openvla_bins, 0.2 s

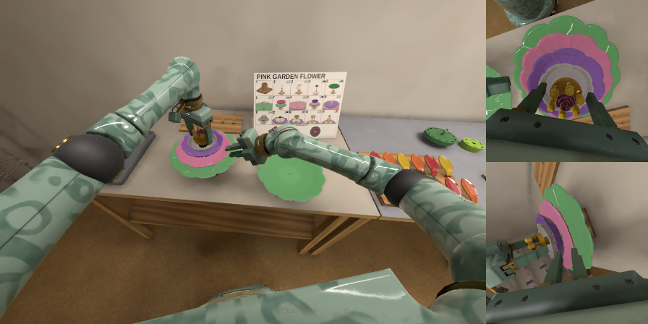R -42 -37 568, -78 9 62, 48 72 50, 18. L -154 -93 588, 1 65 76, -83 -42 37, 76. Base. Camera 550, 0 -65 -76

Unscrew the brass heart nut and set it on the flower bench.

128 128 128 128 128 128 41 128 128 128 128 128 128 111 128 128 128
